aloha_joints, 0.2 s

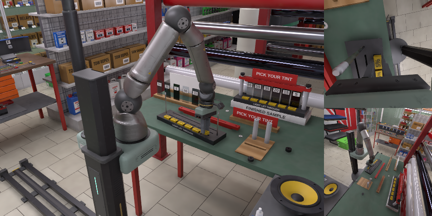R joints 49 29 23 131 -34 33 99, 339 -198 49, -14 -6 -99, -98 13 13, 21. Torso joints 564. Base. Camera -654 -767 715, 69 58 -43, 63 -78 -4
[0.862, 0.499, 0.396, 2.281, -0.588, 0.569, 1.723, 0.19, 0.564, 0.000, 0.000, 0.000]

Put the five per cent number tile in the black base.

[0.850, 0.512, 0.386, 2.279, -0.598, 0.558, 1.736, 0.00, 0.564, 0.000, 0.000, 0.000]
